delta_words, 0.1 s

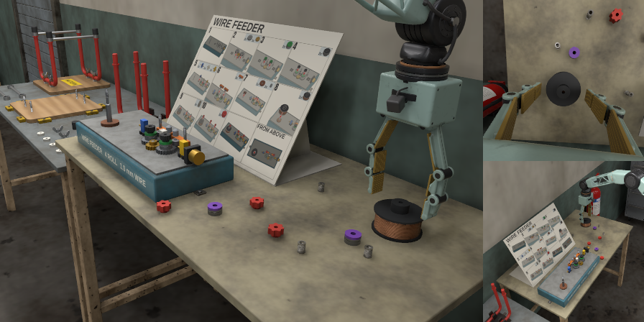R 323 411 822, 0 100 0, -55 0 83, 118. Base. Camera 1308, 0 38 92, 100 -1 0

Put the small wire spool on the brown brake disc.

R down 17
